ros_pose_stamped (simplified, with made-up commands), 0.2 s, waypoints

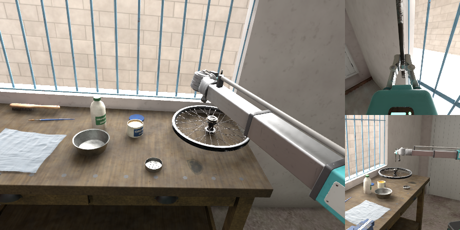R 942 -493 303, 13 -97 -22, 99 14 0, 8. Camera 360 443 695, 59 -64 -49, -69 -71 9
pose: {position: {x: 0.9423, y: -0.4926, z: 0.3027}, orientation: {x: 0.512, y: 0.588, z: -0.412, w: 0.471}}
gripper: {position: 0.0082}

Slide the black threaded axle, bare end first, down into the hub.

pose: {position: {x: 0.9409, y: -0.4925, z: 0.2863}, orientation: {x: 0.512, y: 0.588, z: -0.412, w: 0.472}}
gripper: {position: 0.0000}
